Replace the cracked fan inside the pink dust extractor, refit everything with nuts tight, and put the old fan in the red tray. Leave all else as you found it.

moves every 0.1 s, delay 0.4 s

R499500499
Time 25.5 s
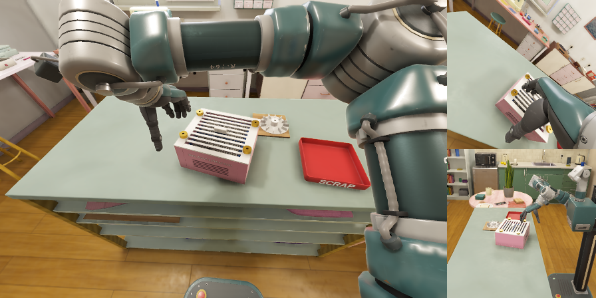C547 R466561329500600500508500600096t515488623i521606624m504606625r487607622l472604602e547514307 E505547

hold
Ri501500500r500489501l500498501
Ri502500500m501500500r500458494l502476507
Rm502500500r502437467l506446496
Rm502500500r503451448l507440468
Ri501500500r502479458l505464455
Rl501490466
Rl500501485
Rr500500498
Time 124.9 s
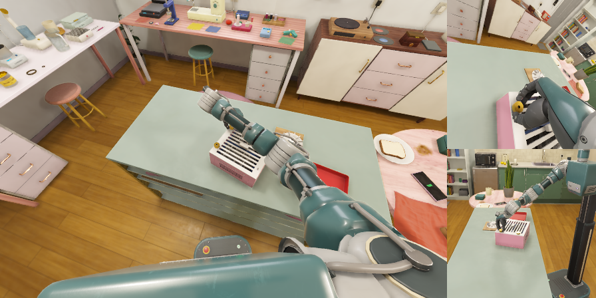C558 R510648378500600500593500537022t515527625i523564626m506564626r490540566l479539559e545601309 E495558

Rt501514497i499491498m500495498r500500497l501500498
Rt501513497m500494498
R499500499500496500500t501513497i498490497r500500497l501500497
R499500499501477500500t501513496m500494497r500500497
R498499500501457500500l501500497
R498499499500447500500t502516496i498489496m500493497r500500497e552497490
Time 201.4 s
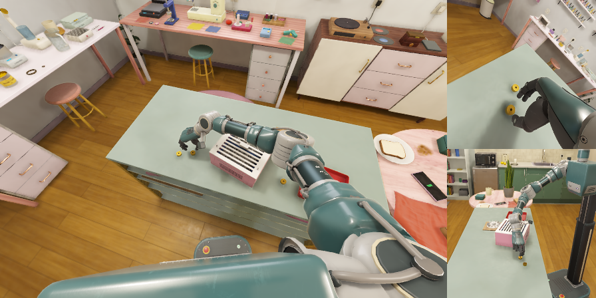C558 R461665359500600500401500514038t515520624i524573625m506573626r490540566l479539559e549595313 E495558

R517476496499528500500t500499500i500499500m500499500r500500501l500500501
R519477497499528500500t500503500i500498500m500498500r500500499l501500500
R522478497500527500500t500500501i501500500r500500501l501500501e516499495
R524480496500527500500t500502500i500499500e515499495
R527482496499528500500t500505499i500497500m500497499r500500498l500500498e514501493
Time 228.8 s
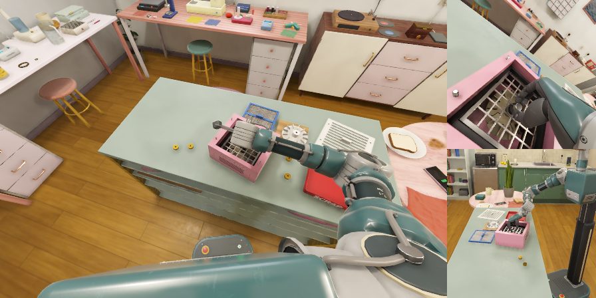C558 R523644351500600500543500591015t515531624i524559626m506562626r490541566l478539559e588596294 E495558

Ri499494498m500499498r500500497
Rm500497499l501500497
Rm500497499r500500497l500500498
Rr500500497l500500498
Rl500500498
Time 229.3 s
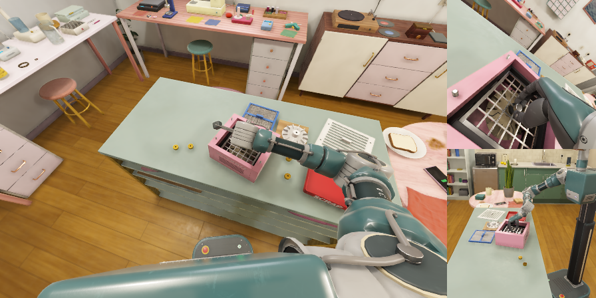C558 R523645351500600500543500591012t515531624i524556626m506558625r490541564l479539558e588596294 E495558

Rr500500497l500501498
R499499499
R499496499
R499492499r499501499l500501498
R500489499
R500488499
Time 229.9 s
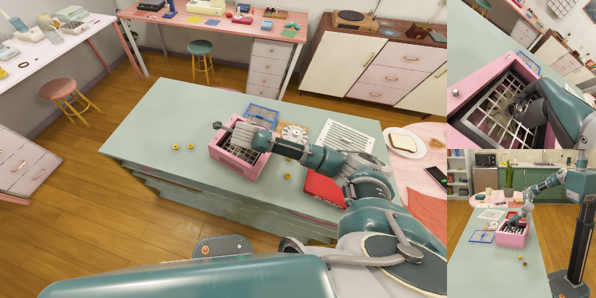C558 R523645351500600500543500590011t515531624i524556626m507558625r490541559l479540554e588596294 E495558

R499488499
R499489499t501510498i499493499m499496498r500501499
R499492499t501511497i499493498
R499495499t501512497m500495498r500501498l500500499
R499497499i498493497
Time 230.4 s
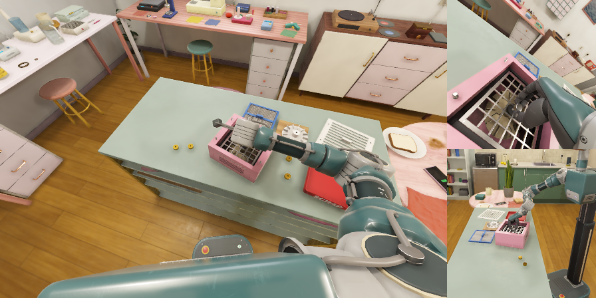C558 R523641351500600500543500590011t515531624i524556626m507558625r490541558l478541552e588595294 E495558

Rr500501499
hold
hold
R499493499
R499486499
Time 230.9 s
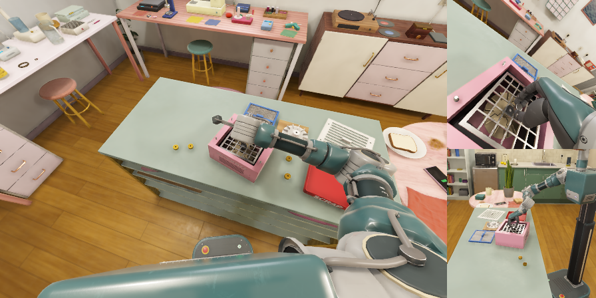C558 R523638351500600500543500591010t515531624i525556626m506558625r490543556l478541551e588594295 E495558

R499477499
R499472499
R496474502
R492479506e493492512
R486484511500501500500e486493516
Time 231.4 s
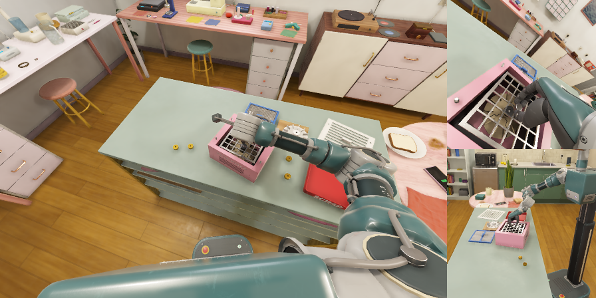C558 R523634351500600500543500590010t515531624i525556626m507558625r490543556l478541551e588593296 E495558

R481487515500502500500
R476490520500502500500
R472492524500502500500
R466495528500502500500
R462496532500502500500
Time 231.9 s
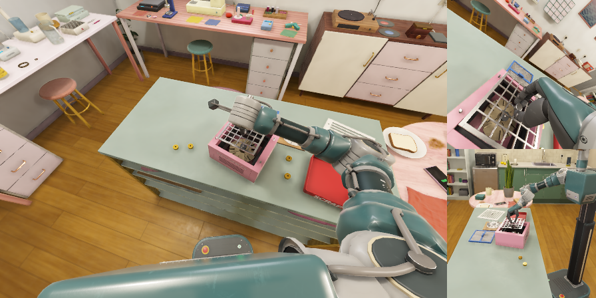C558 R519622355500600500544500590010t515531624i525556626m507558625r490543556l478541551e582589303 E495558

R459497536501503500500t503511497
R458498537501503500500e451489519
R463500532501502500500e456488515
R470500525501502500500
R479503518501502500500
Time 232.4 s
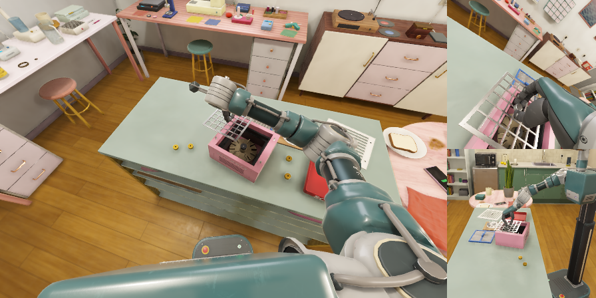C558 R502619370500600499547501588010t515531624i525556626m507558625r490543556l478541551e561588314 E495558

R484506514501502500500
R487513511500503500500
R488518509
R490524507501502500500
R491528505501503500500
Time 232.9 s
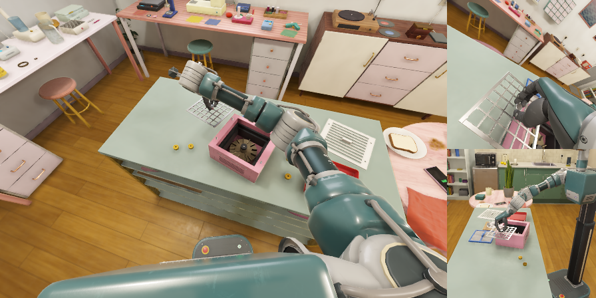C558 R487621385500600500551500586011t516531624i525556626m507557625r490543556l478541551e543583319 E495558

R493534504
R494538504500502500500
R495543502500502500500e483510492
R496543501501502500500e483508493
R498538500e486504495
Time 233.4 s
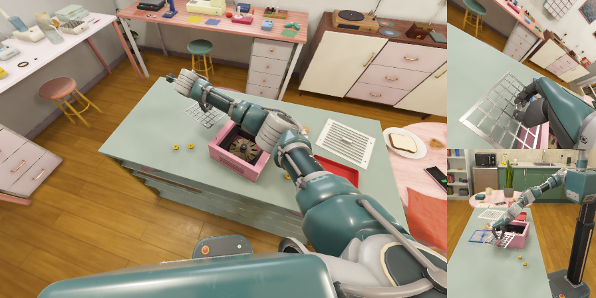C558 R482631389500600499555500584011t516531624i525556626m507557625r490543556l478541551e535586318 E495558

R499530499e489499498
R500520499e491497500
R500512499e493497500
R500506498e495498500
R500503498t500509498i499495499m499497499e496498500
